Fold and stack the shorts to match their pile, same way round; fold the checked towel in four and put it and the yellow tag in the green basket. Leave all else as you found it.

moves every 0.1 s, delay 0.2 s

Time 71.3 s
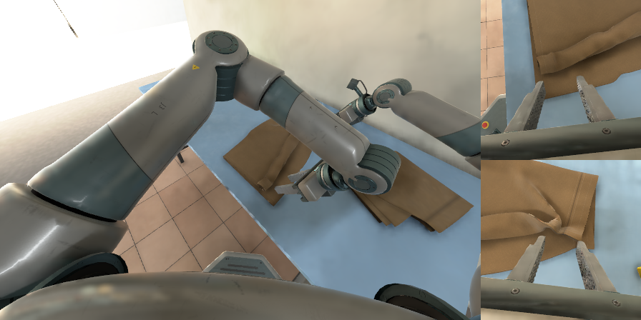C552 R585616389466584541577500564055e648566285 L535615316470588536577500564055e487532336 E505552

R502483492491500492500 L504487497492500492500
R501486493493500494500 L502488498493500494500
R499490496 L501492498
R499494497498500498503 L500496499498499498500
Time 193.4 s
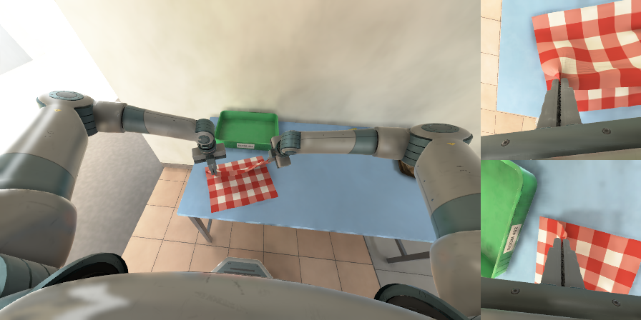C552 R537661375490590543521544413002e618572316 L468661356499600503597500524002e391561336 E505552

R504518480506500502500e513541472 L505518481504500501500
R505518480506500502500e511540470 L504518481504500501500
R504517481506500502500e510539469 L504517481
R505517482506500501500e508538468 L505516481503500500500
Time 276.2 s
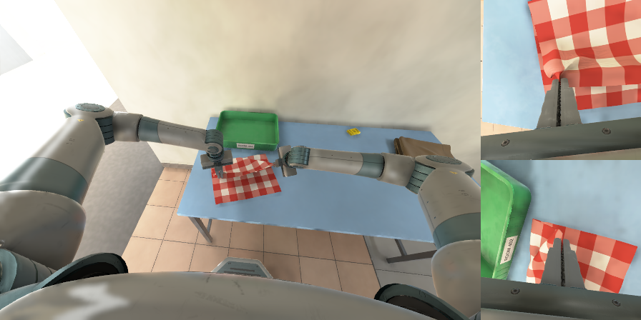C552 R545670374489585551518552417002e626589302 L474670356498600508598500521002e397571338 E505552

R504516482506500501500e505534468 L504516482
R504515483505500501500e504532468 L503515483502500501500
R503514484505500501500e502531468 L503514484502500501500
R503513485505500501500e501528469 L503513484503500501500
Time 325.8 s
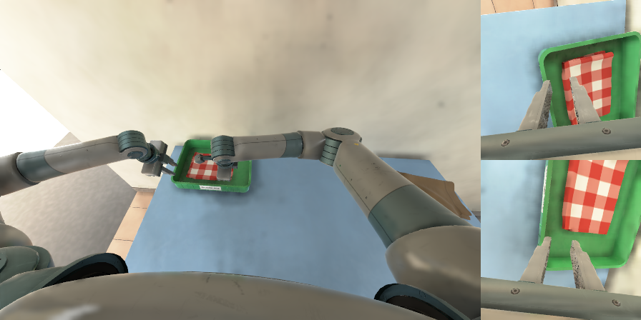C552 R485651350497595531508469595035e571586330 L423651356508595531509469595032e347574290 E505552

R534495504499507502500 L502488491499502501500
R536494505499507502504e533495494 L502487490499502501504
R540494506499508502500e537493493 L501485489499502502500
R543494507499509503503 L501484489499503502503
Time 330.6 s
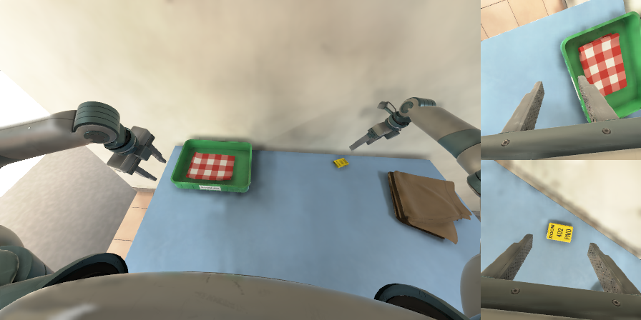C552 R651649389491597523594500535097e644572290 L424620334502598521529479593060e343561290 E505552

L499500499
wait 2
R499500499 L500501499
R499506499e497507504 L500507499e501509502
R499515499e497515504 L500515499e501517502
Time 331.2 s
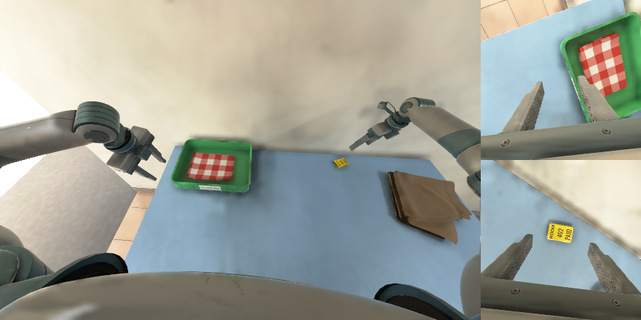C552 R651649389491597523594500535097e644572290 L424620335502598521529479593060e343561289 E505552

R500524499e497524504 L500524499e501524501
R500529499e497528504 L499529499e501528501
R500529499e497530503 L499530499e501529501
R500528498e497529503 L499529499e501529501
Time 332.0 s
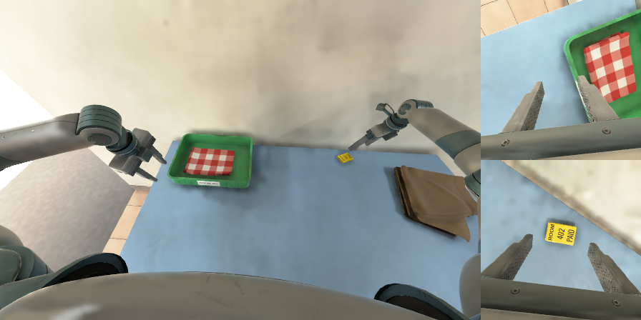C552 R651651389491597523594500535097e644574290 L423622335502598521529479593060e343563289 E505552

R500520499e498524503 L500521499e501525502
R500514499e499519503 L500515499e501520503
Re499511503
L499501499
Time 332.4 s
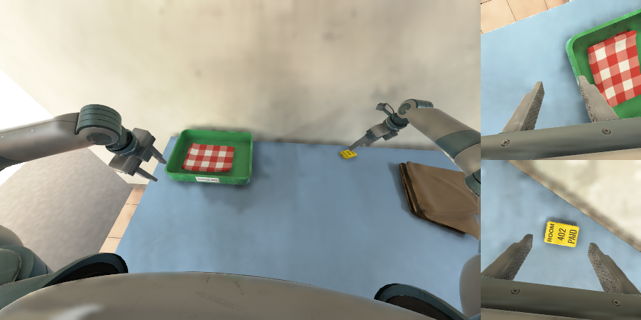C552 R651651389491597523594500535097e644574290 L424622334502598521529479593060e343563289 E505552

hold
hold
hold
hold
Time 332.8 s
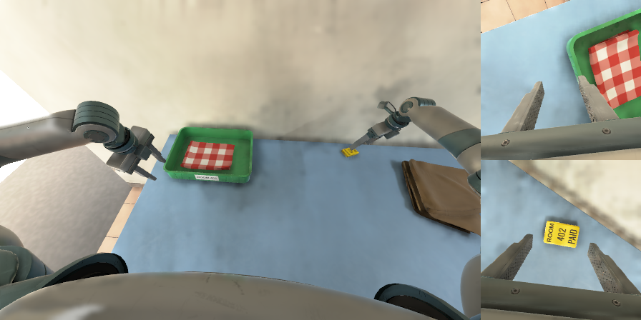C552 R651649389491597523594500535097e644572290 L424620334502598521529479593060e343561289 E505552

R499502500 L500500499
R499505501
R498509502500501500500
R498512502499501500497
R498515503499501499500
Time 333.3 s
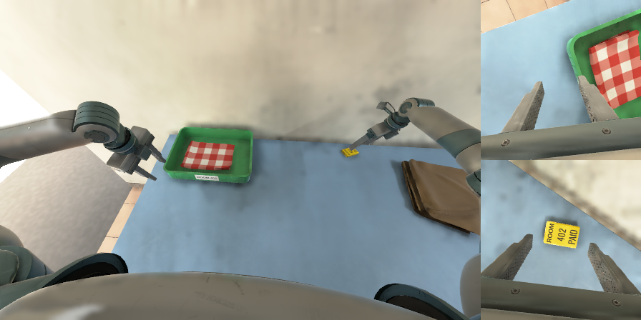C552 R651650390491597523594500535097e644572290 L423620335502598521529479593060e343561290 E505552

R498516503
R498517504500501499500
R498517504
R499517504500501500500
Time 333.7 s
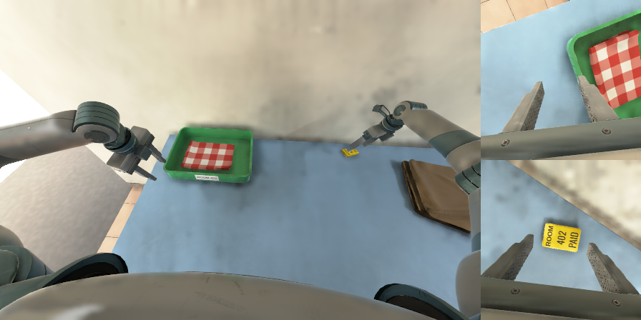C552 R650654391492597522594500534094e641575293 L424620335502598521529479593060e343561290 E505552

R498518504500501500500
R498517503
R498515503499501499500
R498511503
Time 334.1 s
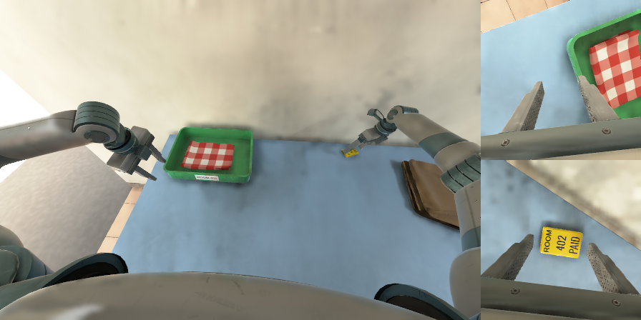C552 R650661393492597522594500533094e637578296 L424620335502598521529479593060e343561290 E505552

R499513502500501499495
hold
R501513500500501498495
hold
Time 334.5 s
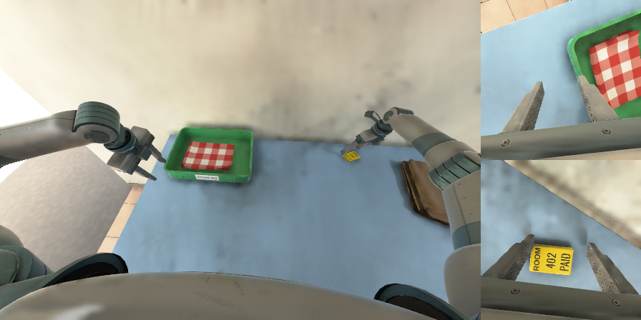C552 R650663394492597521595501532092e634579300 L424620335502598521529479593060e344561290 E505552

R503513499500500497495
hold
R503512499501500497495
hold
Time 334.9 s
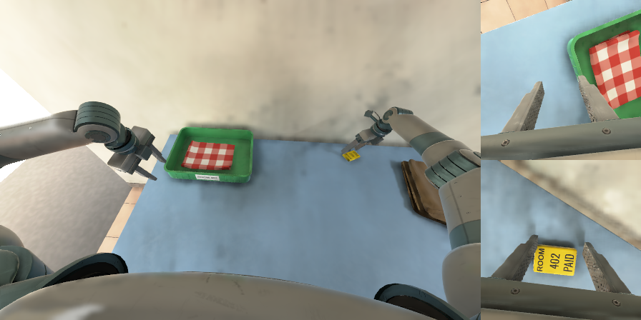C552 R649663395490597521595503532079e634579301 L424621335502598521529479593060e344561291 E505552

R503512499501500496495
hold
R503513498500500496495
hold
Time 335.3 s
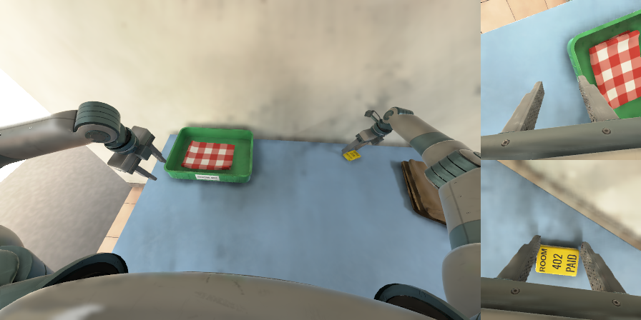C552 R649663395490597521595503532070e634580301 L424620335502598521529479593060e344561291 E505552

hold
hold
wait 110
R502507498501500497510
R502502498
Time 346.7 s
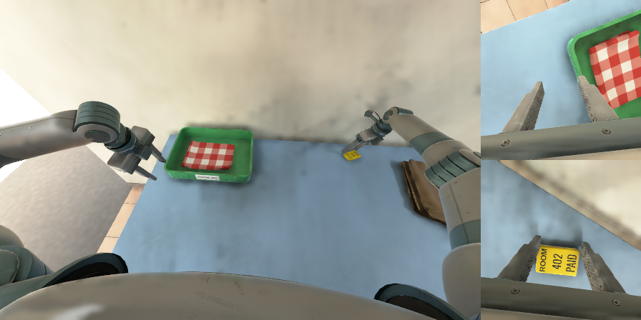C552 R649663395490597521595503532070e634579301 L424620335502598521529479593060e344561291 E505552

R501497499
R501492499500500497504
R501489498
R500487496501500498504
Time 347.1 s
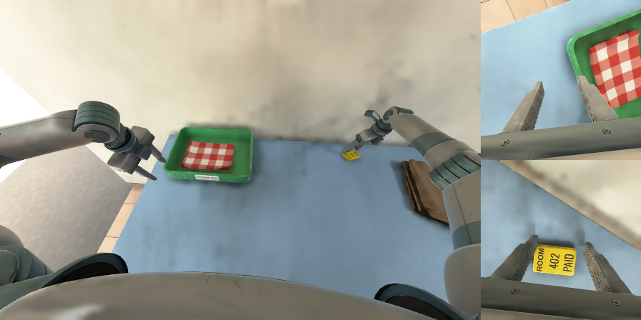C552 R649663395491597521595502532084e634579299 L424620335502598521529479593060e343561290 E505552

R501491494
R501495493500499500505
R502498492
R501499491499498500507
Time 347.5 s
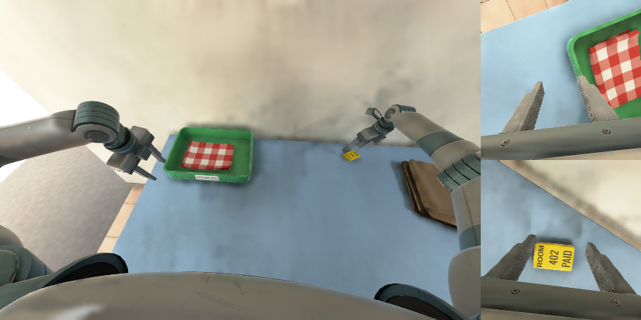C552 R649660394494597522595499532093e637578297 L424620334502598521529479593060e343561289 E505552

R502499490
R501499490499498499500
R502500491499498500500
R500502493
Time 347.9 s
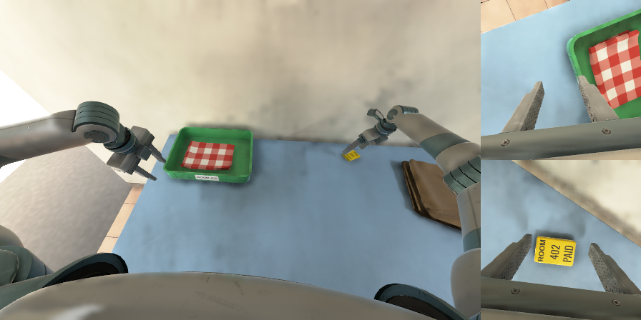C552 R649660391493598520594500533100e639577295 L424620334502598521529479593060e343561289 E505552

R500506494
R500509495500499500503e498502501
R500510496
R500510498
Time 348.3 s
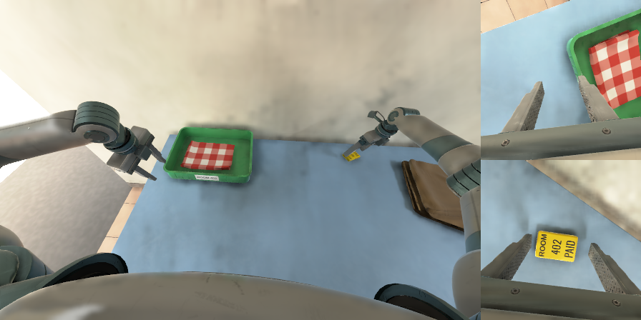C552 R650661389493598519594500535101e640578293 L424620335502598521529479593060e343561289 E505552

R500508499
R499508499
R499506499
R499505499
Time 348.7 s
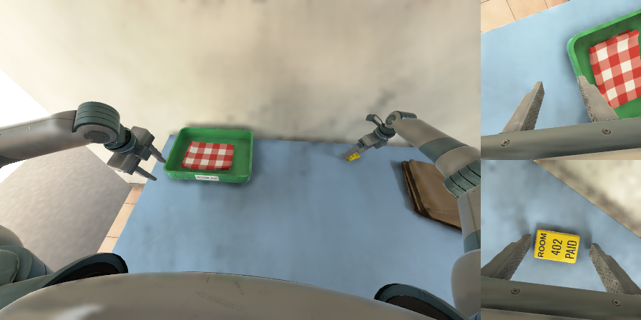C552 R650665388493598519593500536103e639579293 L424620335502598521529479593060e343561289 E505552

R500502499
hold
hold
hold
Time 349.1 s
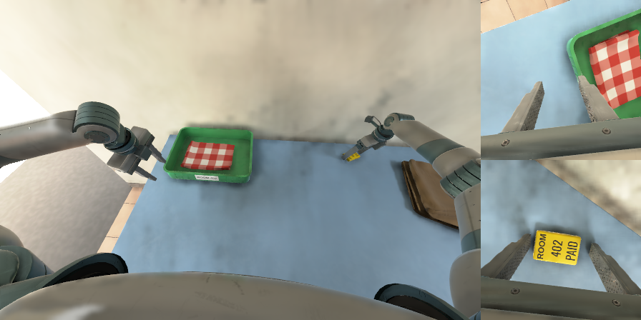C552 R650667388493598519593500536103e639580294 L424620335502598521529479593060e343561289 E505552

R498499498500500500495
R497499498
R496499498500500500495
R497499498
R498499498500500500495
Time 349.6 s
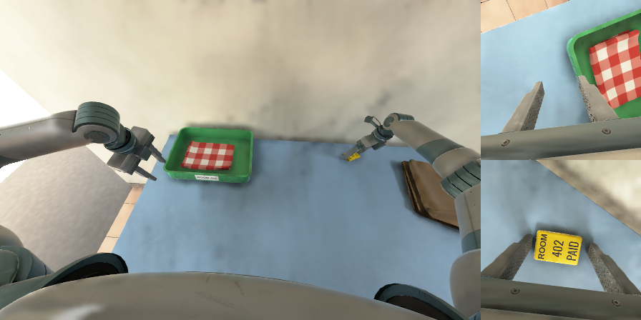C552 R649667388493598519593500536092e639580293 L424620335502598521529479593060e343561289 E505552

hold
R499499499500500500495
hold
R499498499500500500495
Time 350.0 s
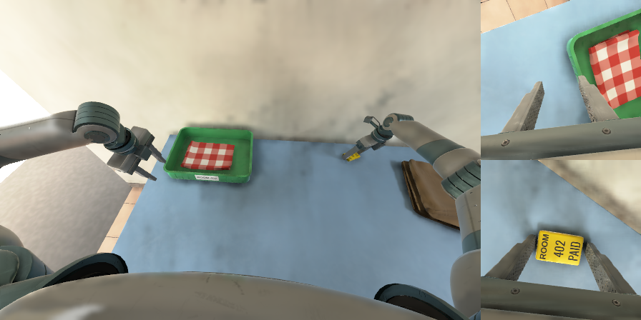C552 R649667388493598519593500536088e639580293 L424620335502598521529479593060e343561289 E505552

hold
R500498499500500500495
R500499499
R500498499501500500495
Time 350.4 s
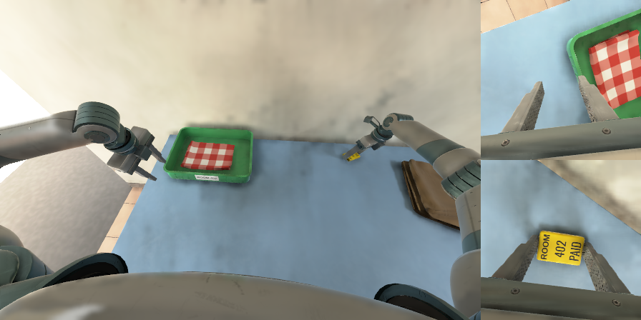C552 R649667388493598519593500536075e639580293 L424620335502598521529479593060e343561289 E505552

R499493498
R499487498
R498481498
R499479497
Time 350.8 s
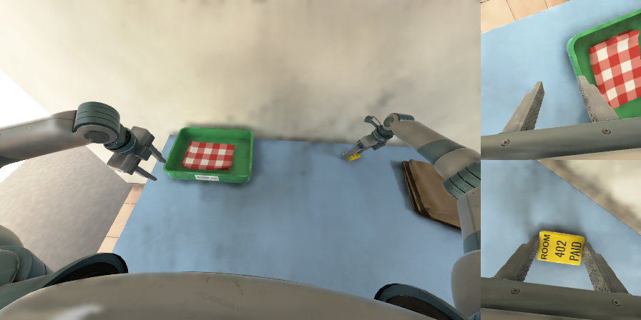C552 R649666388493598520594500535074e640580292 L424620334502598521529479593060e343561289 E505552

R498478497
R497478497
R495479497499499500500
R494480497499498500500
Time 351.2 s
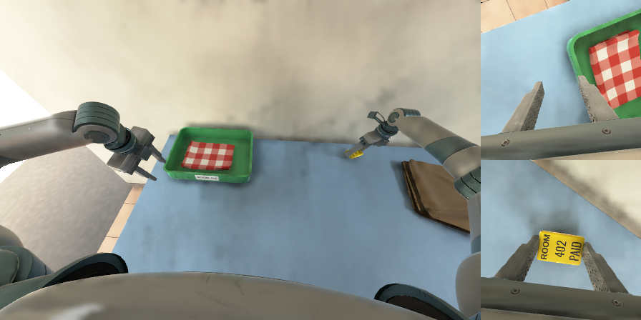C552 R648659387493598520593500536074e642577291 L424620335502598521529479593060e343561289 E505552

R491481496500496500500
R486482496500495500500
R480481495500494500500
R475481496500493500500e503491500
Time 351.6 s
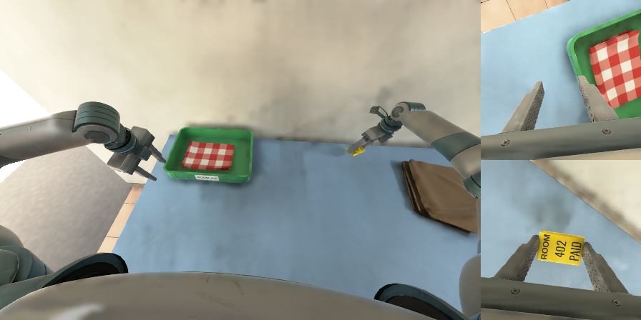C552 R646653386492598519592500538074e644574289 L424620335502598521529479593060e343561289 E505552

R470481496500493501500
R466482496500493501500
R461483496500493501500
R457484496500493500500
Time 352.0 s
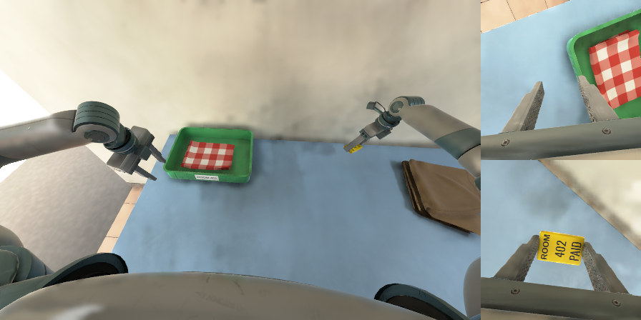C552 R639647386491598519590499544074e646571288 L424620335502598521529479593060e343561290 E505552

R454486496500492500500
R453487496499492500500
R453490497499492500500
R454492497500491501500e491498514
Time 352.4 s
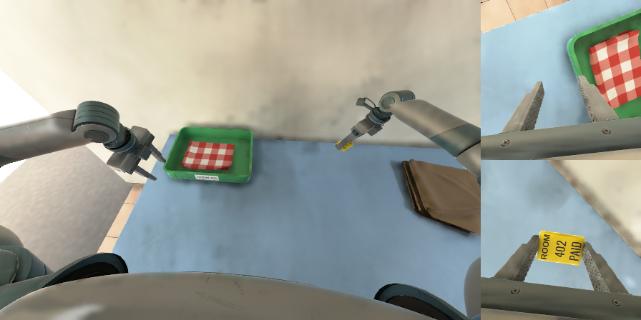C552 R623641385489598518585499553074e646570288 L424620335502598521529479593060e343561290 E505552

R456494497500491501500
R456495498500490501500
R456496498500489500500
R456497498500489500500
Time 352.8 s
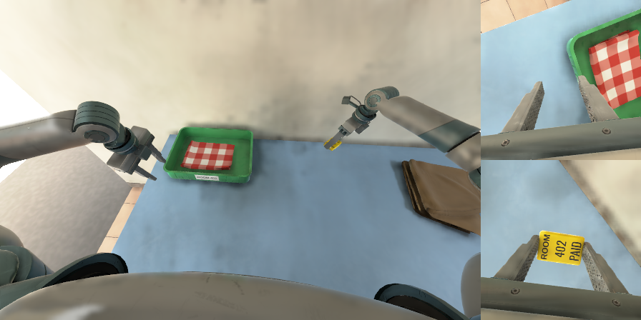C552 R607639384487598516579500561074e644569292 L424620335502598521529479593060e343561289 E505552

R455497497500489500500
R454497497500489500500
R453497497500488500500
R453497498500488501500e481500521
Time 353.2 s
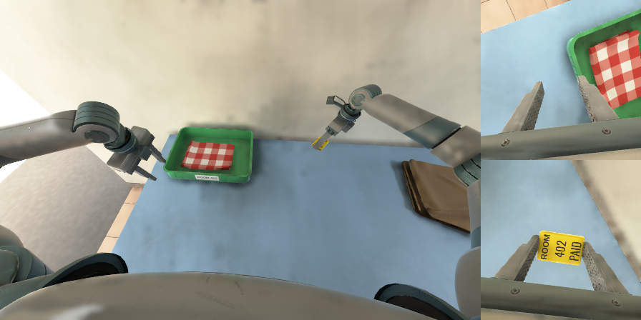C552 R594638384486598515571500570074e640570296 L424620335502598521529479593060e343561289 E505552

R452497498500489501500e480500521
R452497498500489501500
R452497498500489500500
R452497499500488500500
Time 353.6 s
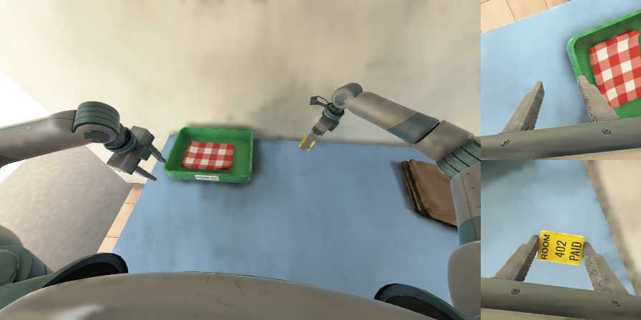C552 R576638383483598512560500580074e634571303 L424620334502598521529479593060e344561289 E505552

R452497499500488500500
R453498499500489500500
R453499498500489500500
R454499498501489500500
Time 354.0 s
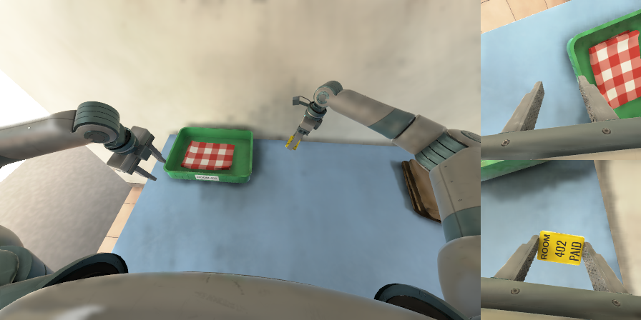C552 R559637384482598510548500588074e626572310 L424620334502598521529479593060e344561289 E505552

R454498498501489501500
R455498499500489501500e469500520
R455498499500489501500e468498520
R456499499500489500500
